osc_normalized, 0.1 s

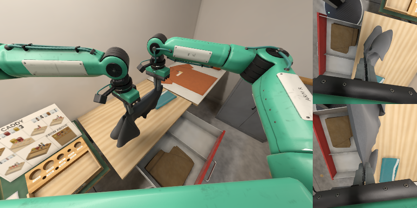R 592 -37 598, 0 0 -100, 66 75 0, 4. L 441 94 598, 1 0 -100, 67 74 1, 4. Base. Camera 140 -2 939, 70 -4 -72, -6 -100 0

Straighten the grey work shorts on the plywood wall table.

[0.004, -0.004, -0.002, 0.000, 0.000, 0.000, 0.93, 0.004, -0.004, -0.001, 0.000, 0.000, 0.000, 0.92, -0.003, -0.002, 0.000]
